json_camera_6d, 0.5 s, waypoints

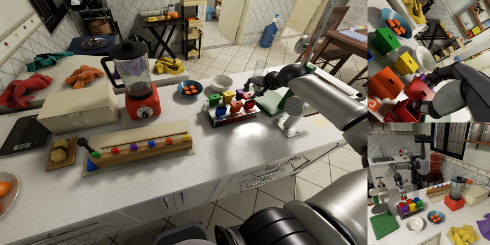R 290 -125 644, 1 53 85, -30 -81 51, 27, tips 13 19 104, 21 59 105, 6 59 105, -9 36 47. Base. Head -16 50. Camera 563, 0 -64 -77
{"arm": {"position": [0.290, -0.125, 0.644], "rotation": [-0.955, 0.256, -0.147, -0.295, -0.811, 0.506], "gripper": 0.027, "thumb": [0.013, 0.019, 0.104], "index": [0.021, 0.059, 0.105], "middle": [0.006, 0.059, 0.105], "ring": [-0.009, 0.036, 0.047]}, "base": [0.000, 0.000, 0.000], "head": [-0.283, 0.880]}

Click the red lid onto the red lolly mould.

{"arm": {"position": [0.318, -0.125, 0.655], "rotation": [-0.957, 0.255, -0.135, -0.288, -0.812, 0.507], "gripper": 0.012, "thumb": [0.015, 0.047, 0.094], "index": [0.018, 0.043, 0.101], "middle": [0.005, 0.045, 0.100], "ring": [-0.009, 0.036, 0.047]}, "base": [0.000, 0.000, 0.000], "head": [-0.282, 0.879]}
